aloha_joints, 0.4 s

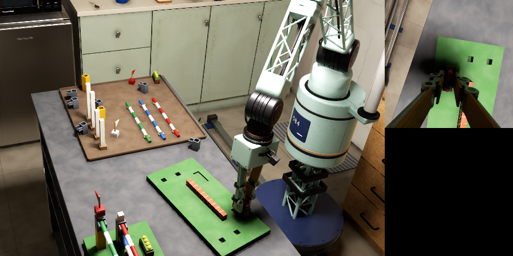R joints -33 40 105 4 26 -72, 699 449 71, 10 10 -99, 97 21 12, 23. Torso joints 155. Base. Camera 1380 1344 1122, -38 -72 -58, -91 41 9
[-0.579, 0.706, 1.836, 0.065, 0.460, -1.261, 0.13, 0.155, 0.000, 0.000, 0.000]

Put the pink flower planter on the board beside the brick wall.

[-0.578, 0.711, 1.837, 0.065, 0.455, -1.262, 0.06, 0.155, 0.000, 0.000, 0.000]
